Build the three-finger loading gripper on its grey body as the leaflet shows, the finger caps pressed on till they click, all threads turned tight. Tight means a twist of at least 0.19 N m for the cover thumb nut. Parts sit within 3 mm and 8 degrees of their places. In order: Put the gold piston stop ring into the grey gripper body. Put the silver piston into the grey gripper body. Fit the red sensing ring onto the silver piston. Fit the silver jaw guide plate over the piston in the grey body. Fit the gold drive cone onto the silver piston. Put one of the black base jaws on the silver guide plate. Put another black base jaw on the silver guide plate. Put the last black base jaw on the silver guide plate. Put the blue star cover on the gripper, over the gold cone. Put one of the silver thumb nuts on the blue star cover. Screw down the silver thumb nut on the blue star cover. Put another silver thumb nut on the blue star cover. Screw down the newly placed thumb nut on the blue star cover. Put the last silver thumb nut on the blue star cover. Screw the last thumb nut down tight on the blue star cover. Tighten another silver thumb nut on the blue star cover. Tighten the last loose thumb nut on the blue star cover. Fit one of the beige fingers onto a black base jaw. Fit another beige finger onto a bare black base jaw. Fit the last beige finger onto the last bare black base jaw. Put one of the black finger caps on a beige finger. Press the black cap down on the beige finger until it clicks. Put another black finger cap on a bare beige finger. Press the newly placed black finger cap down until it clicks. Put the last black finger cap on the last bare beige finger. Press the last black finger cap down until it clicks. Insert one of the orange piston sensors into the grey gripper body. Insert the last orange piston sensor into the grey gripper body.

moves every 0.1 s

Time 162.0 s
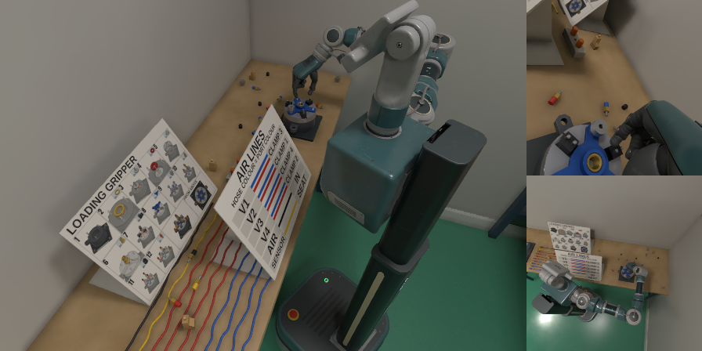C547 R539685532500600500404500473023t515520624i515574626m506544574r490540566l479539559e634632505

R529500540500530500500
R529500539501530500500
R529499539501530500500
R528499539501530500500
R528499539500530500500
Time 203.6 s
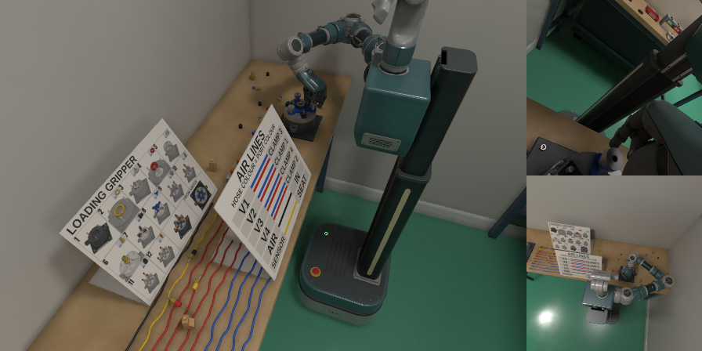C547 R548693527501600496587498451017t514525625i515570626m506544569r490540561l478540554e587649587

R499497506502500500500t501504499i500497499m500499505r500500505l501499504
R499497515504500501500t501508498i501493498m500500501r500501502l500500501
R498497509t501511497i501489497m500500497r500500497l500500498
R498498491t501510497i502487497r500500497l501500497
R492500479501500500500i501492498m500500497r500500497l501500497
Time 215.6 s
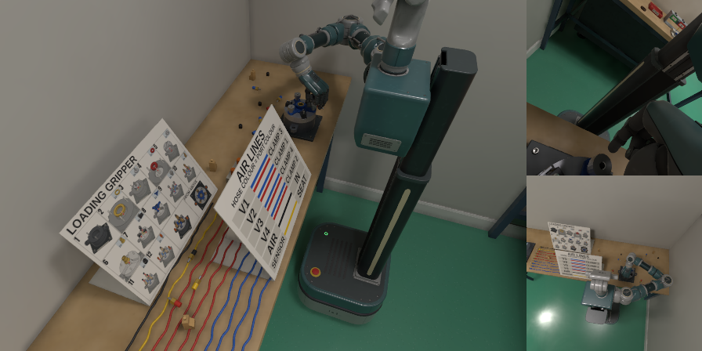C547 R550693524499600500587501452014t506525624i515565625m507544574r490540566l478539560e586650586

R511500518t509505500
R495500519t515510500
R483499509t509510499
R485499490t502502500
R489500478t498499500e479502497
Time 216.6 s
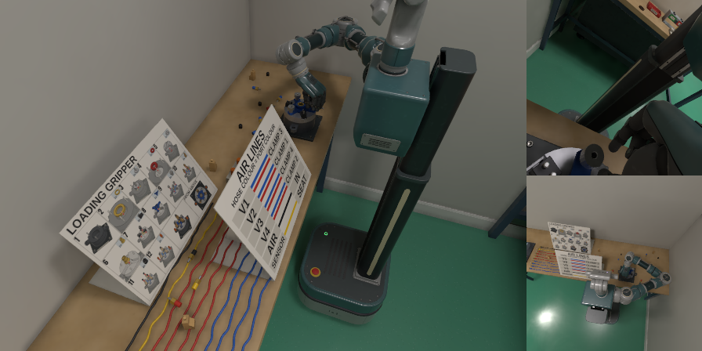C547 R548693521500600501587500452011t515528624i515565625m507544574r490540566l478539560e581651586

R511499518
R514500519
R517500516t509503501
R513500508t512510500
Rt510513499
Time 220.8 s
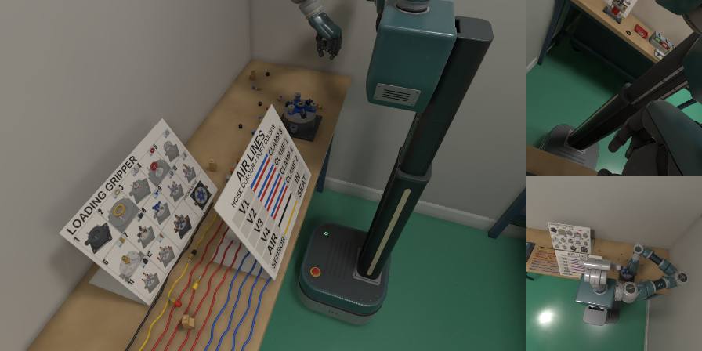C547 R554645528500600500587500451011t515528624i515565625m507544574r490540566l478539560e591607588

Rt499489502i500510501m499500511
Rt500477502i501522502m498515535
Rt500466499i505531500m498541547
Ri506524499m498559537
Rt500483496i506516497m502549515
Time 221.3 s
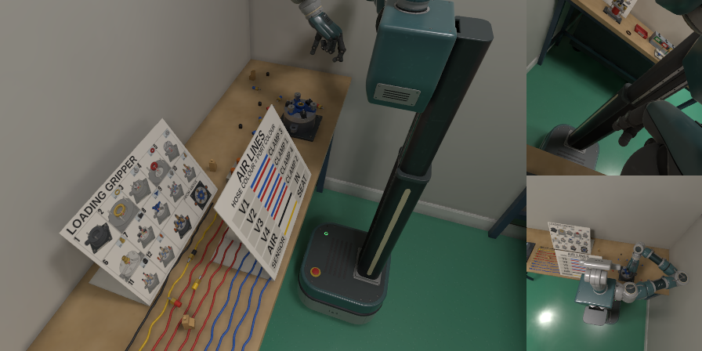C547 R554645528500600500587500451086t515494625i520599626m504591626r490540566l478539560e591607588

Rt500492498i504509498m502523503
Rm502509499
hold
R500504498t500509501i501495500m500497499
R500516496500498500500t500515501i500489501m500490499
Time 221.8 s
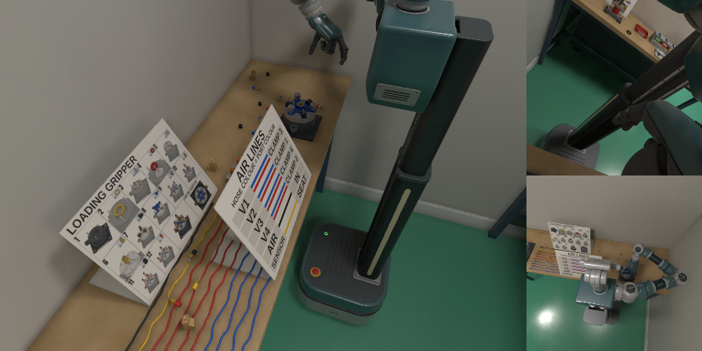C547 R554647528500600500587500452094t515493624i524601625m506603625r490540566l478539560e591607588

R498532494500496500500t500515501i500485501m500488500
R494548494500494500500t500512500i500487500m500488500
R490558495500493500500t500512500i500488500m500488500
R489562496500493500500t500514500i500488500m500488500e486524493
R490557496500493501500t500513500i500488500m500488500e487521493
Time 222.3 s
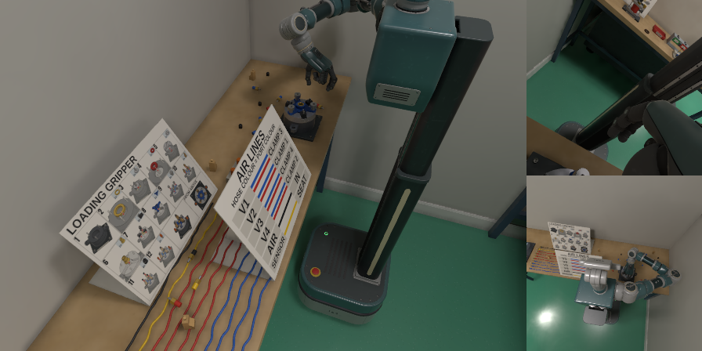C547 R550676526501600500593499462052t515515625i523580625m506584625r490540566l478539560e585618585

R493545497500495501500t500510500i500488500m500488500
R496530497500497501500t500503500i500495500m500488500
R499514498t500502500i500496500m500495500
Rt500499500i500499500m501500500
Rt500504499i500496499m500499499r500500499l501500499
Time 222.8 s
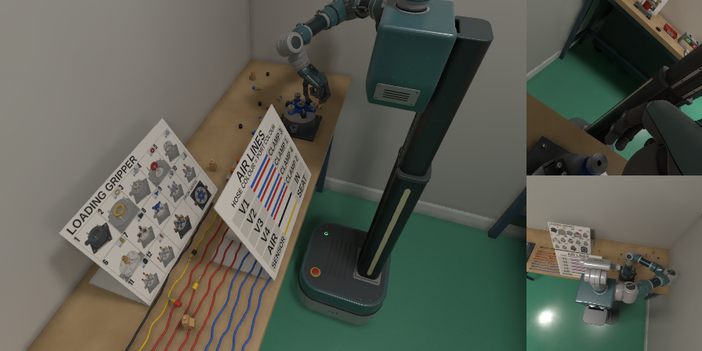C547 R548687525500600500594500466036t515521625i523571625m507573625r490540566l478539560e582624583

Rt500502500i500499500m500498500r499500500
Rt500504500i500498500
Rt500500501i500501500
R500509499
R500520499t500499500i500501500
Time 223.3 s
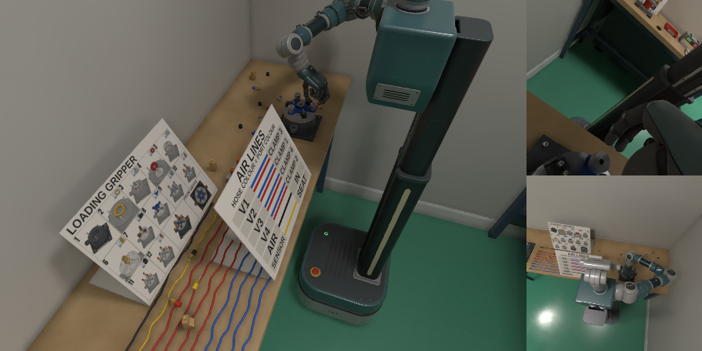C547 R548688526500600500594500466032t515523625i523570625m506571625r490540566l479539559e582624583

R501518499
R501507499
hold
hold
R500500499t500505500i500496500m500496500
R499501499t500511500i500491500m500490500
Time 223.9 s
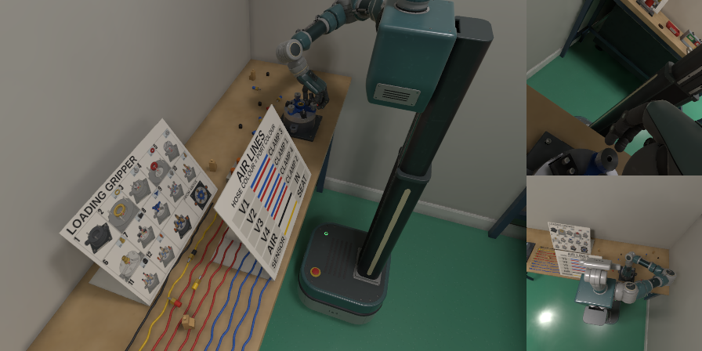C547 R548693526500600500594500466031t515524625i523570625m506570625r490540566l479539559e582626582

R499501499t500506500i500494500m500494500
R500501499t501510497i500496499m500496498r500500499
R500501499t502521492i499491497m499492496r500500497l500500498
R500502499t504533485i498484494m499485493
Rt504533484i497482493m499484492r500500497l501500497
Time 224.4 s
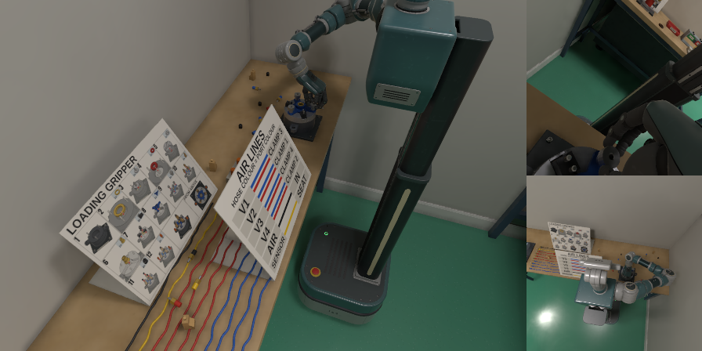C547 R548693526500600500594500466017t515532623i524565625m506564624r490540564l479539558e581627582

Rt504533484i497481493m500483492r500500497
Rt504533484l501501497
R501501498500501500500m500484493r500500497
R501501499500511500500l500500498
R501500500500522500500r500501497l500500498
R502500500500527500500
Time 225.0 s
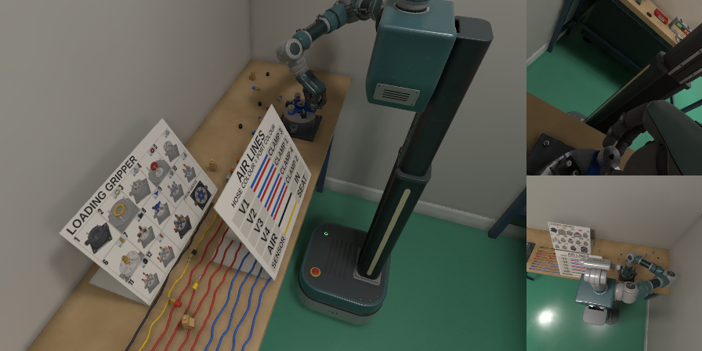C547 R548694526500600500587500451015t513533623i525564625m506564624r490540559l479539553e585626583

R501501499500529500500
R501501498500529500500t510533484m499482492r500501498l500501499
R501500498500527501500
R501500498500520501500
R500500498500514500500t514533484r500501499l500501499
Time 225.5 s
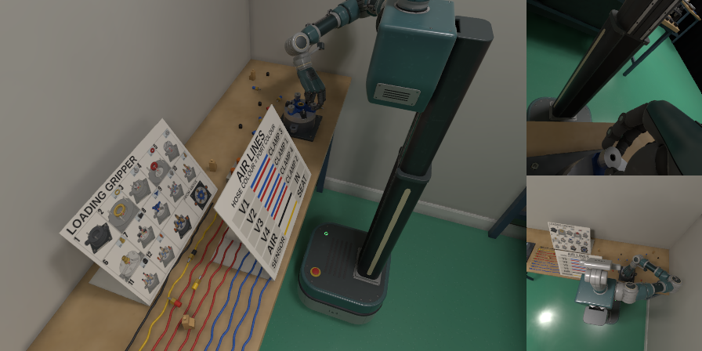C547 R548694526500600500558500418014t508534623i525562624m506564624r490542557l478541552e596622585

R500500498500511500500
R501500499500510501500t516533484r500501499
R501500499500509501500
R501500499500509500500
R501500499500510500500t517533484i496483493
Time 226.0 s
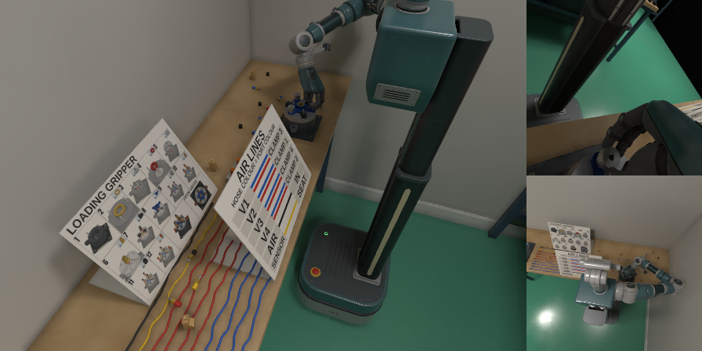C547 R548694526500600500541500409013t508534623i525563624m506563624r490543556l478541551e601620586

R501500499501510500500
R502500499501510500500
R502500499500510501500t519532484m499485493
R502500500500510501500
R502500499500510500500
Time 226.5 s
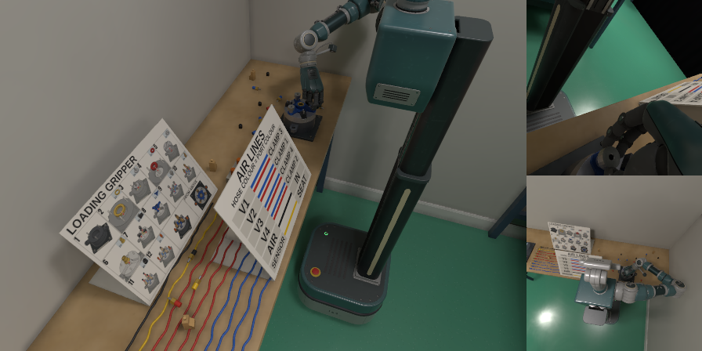C547 R548694526500600500523500403013t509534623i526563624m505562624r490543556l478541551e605618586

R501500498500497500500
Rt520531484i495480492m501488494
hold
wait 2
R504499499t511519493i496488496m500494497
R504498499t501502500i500499500m500499500
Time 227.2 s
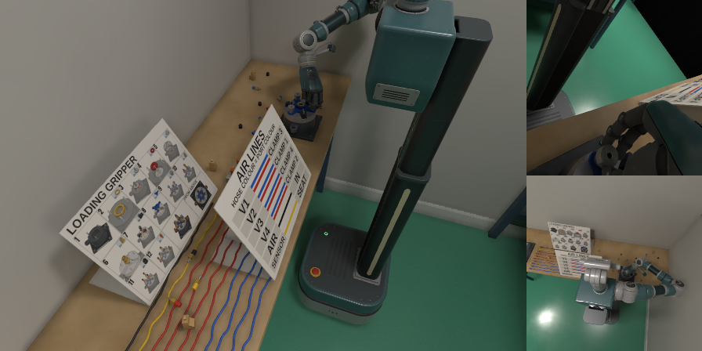C547 R547694526499600500526500403013t512534623i526564625m505560623r490543556l478541551e604619586

R504497499t500499500i500501500m500501500
R503497499t501499500i500501500m500501500
Rt502499499i500502499m500501499
R502497499500496500500t502498500i500503500m500502499
R502498499500480499500t503492500i499506500m500506499r500498502l500499501
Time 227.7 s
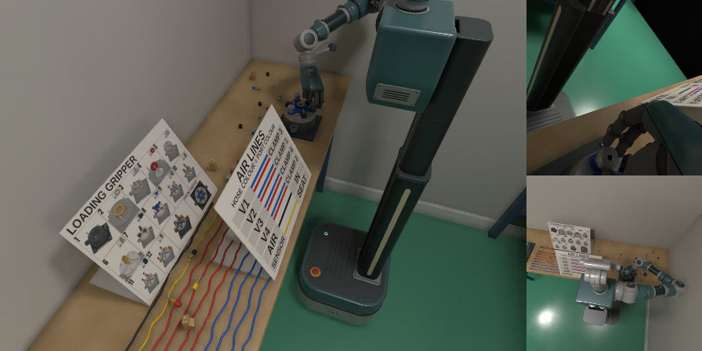C547 R548693526499600500527500404020t511530623i526567624m505564624r490543556l478541551e605618586

R502499498500463499500t504492501i498504501m501507501r500498506l501498505
R501500498501453499500i498501500m502507501r500499505l500499504
R501500498501450500500t502498501i499499500m501502501r500499503l500499503e459514493
R502500498501456499500i499499500r500500502l500500502
R502500499501467499500r500500502
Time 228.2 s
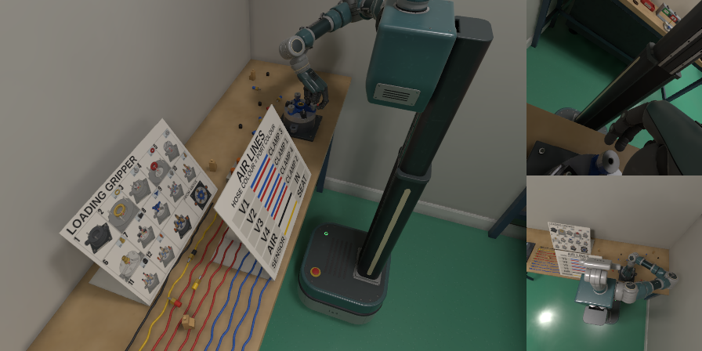C547 R549693526500600500587500451033t515523624i524570625m506571625r490540561l478540556e586626583

R502500499500482499500r500500502l501500502
R501500499500494500500r500500502
Rr500500502l500500502
Rr500500502l500500502
Rt500503500i500498500m500498500r500500502
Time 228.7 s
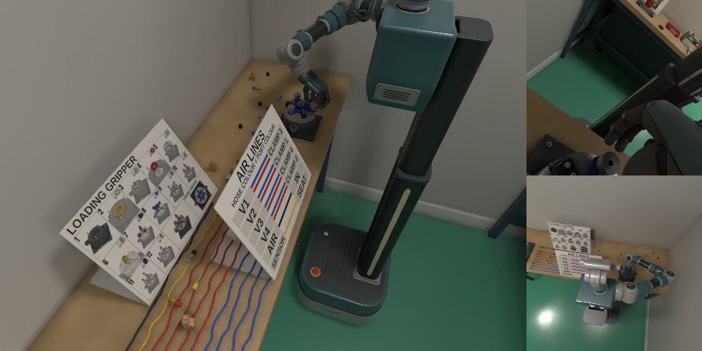C547 R549693526500600500594500466032t515523624i524570625m506571625r490540565l478539559e583628582

R498500499t500508500i500492500m500492500
R496501499t500507500i500494500m500494500
R497501499t501510498i499496499m500496499r500500499l501500499
R499501498t502522492i499491497m500491496r500500497l501500498
Rt503533485i498483494m499484492l501500497
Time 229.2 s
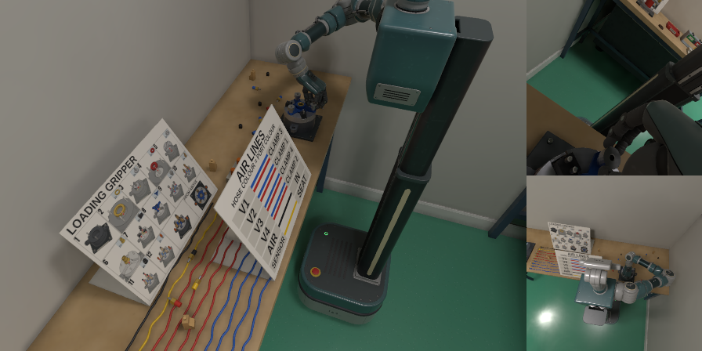C547 R548693526500600500594500466018t516531624i524565625m506565625r490540565l479539558e582628582

R500501498t503533484i498482493m499482492r500500497
R501501499t504533485i497481493m499481492r500500497l500500498
Rl500500498
Rr500500497l500500498
R500501499500502500500t505533484l500501498
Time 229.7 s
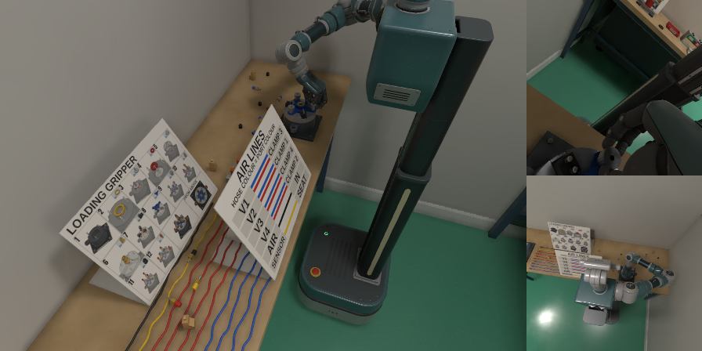C547 R548694526500600500594500466016t515532624i525563624m506564624r491540560l479540554e582628582

R500501499500512500500t505534484r500501497l500501498
R501501499501522500500
R501501499501527501500l500501498
R501501499500528501500i496484494r499501498
R501501499499529501500
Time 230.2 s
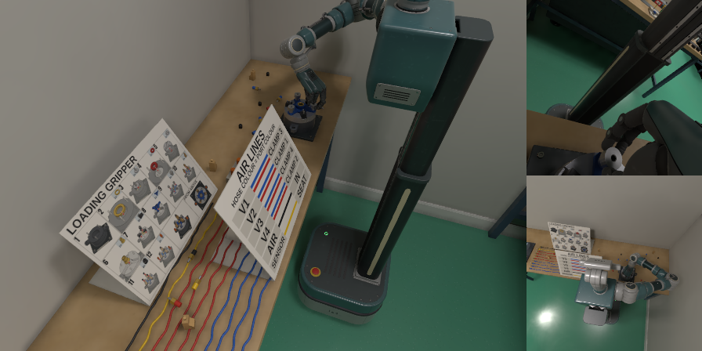C547 R548694526500600500572500431015t510533623i525561624m506565625r490541557l478541552e590626584

R501501498500529500500t510533484m499481491r499501499l500501499
R500501498500529500500
R500500498500528501500t515533484r500501499
R500500498500521501500
R500500499500514501500
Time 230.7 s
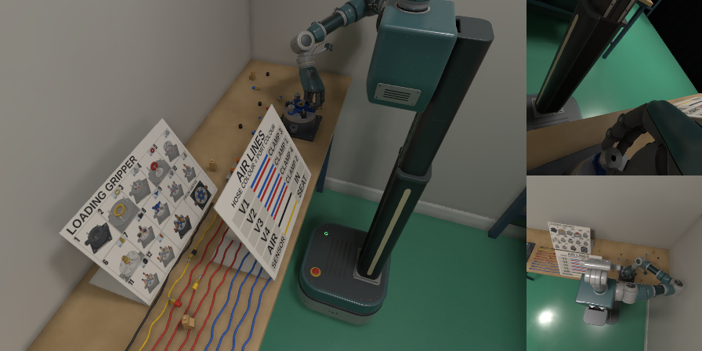C547 R548694526501600500537500407013t506534622i525560624m505564625r490542556l478542551e602621586

R500500499500511501500t519531485i495485494r500501500
R500500498500510501500
R500500499500498500500
R500500499t521532485
hold
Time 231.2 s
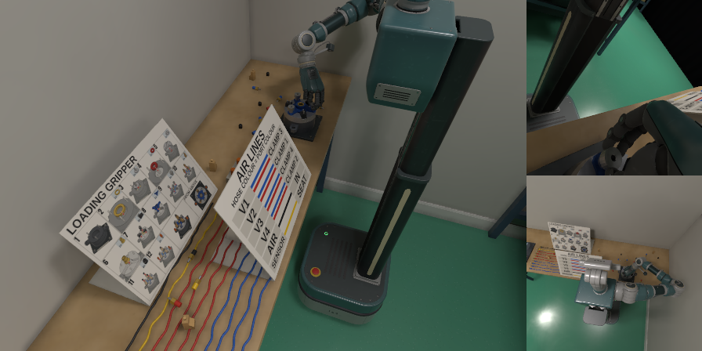C547 R548694526501600500532499405014t508534623i524562625m505564625r490543556l478542551e603620586

hold
Rt520532485i496482493
Rt514525490i497486495m501487494
R501499499t506509498i499495499m500495499
R501498499t499500500i500501500m500501500
Rt500499500
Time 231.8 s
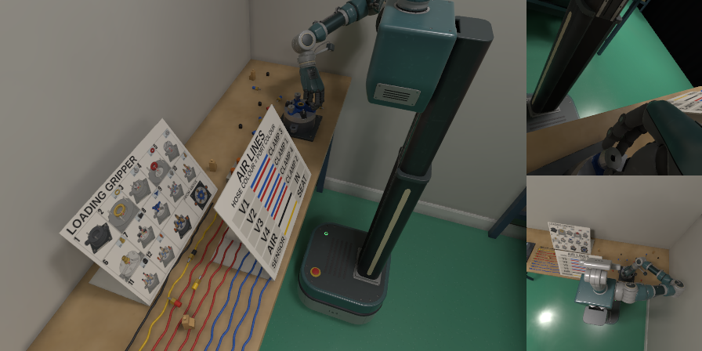C547 R548694526501600500532500405016t508532623i525563625m504565625r490543556l478542551e604620586

R500498499t500499500i500502500m500501500
R500497498t501498500i500502500m500501500
R500496499t502493500i499506500m500505500r500499501l500499501
R498489502500496500500t505491500i499507500m501507499r500499502l500500503
R495483506500489500500t505494501i499505500m501504500r500498506l500499504
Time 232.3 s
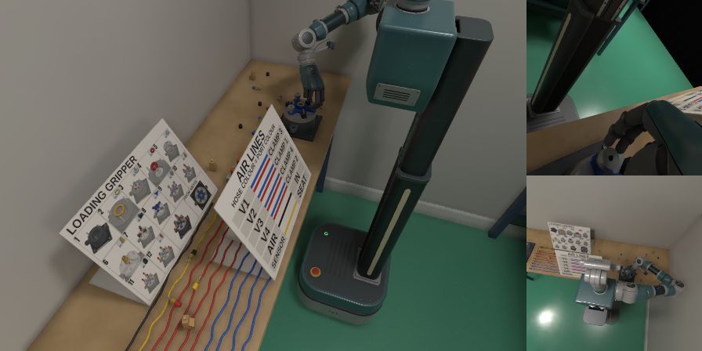C547 R548691527500600500534500406029t510526623i524570625m505571625r490542557l478542552e604619586

R489487512501478500500i500501500m501500500r500499504l501498506
R484495518501469500500t502500501i500499500m501498500r500497504
R480499521500465500500r500499505l500499502
R480500521500463500500t501500500l500500502
R482501520501465500500t501500500r500501503e466505494
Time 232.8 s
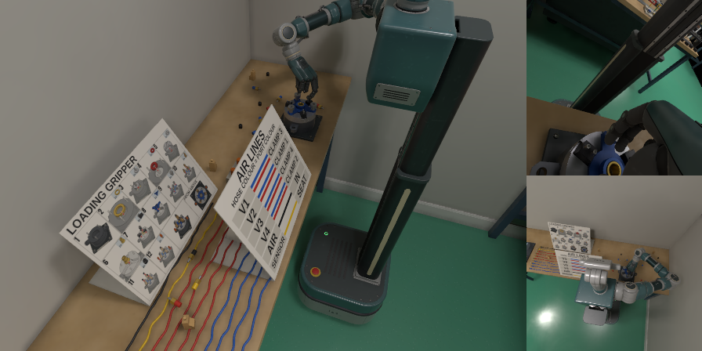C547 R539688537499600499578500437032t514523624i524570625m506571625r490540565l478540558e588624584

R485504518502470500500
R491511511501480500500l501499501
R497516504501490499500
R500512501
hold
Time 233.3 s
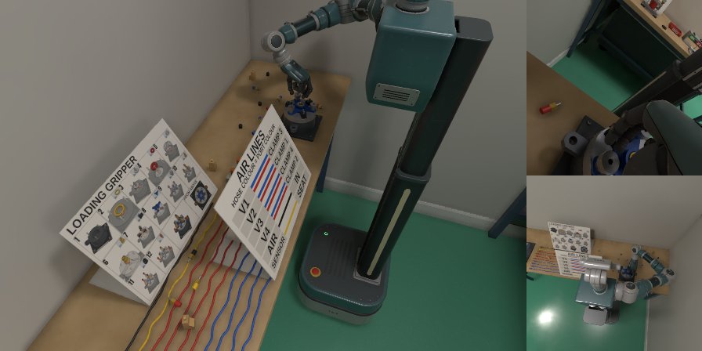C547 R535693542500600500594500465032t515523624i524570625m506571625r490540566l479539560e580627582

hold
hold
R499500498t500505500i500495500m500495500
R497501498t500511500i500490500m500489500
R498501498t501505499i500499500m500499500
R500501498t502516495i499493498m500493497r500500498l500501498
